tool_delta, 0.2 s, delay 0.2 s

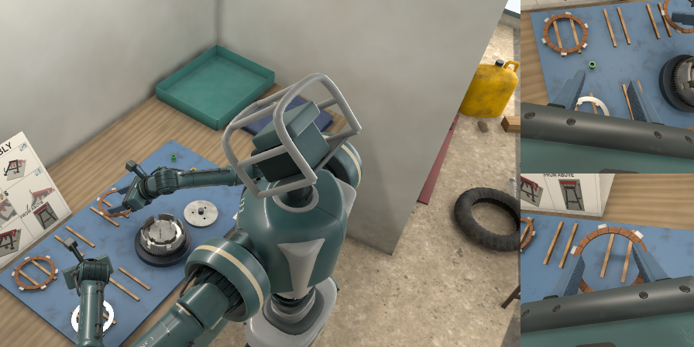R -315 1289 1094, -75 64 15, 20 0 98, 70. L -344 1236 811, -32 75 58, 87 -1 50, 62. Base. Camera 2233, 7 72 69, 100 -9 0

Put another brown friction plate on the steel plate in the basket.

R481467405505499496502 L500500500
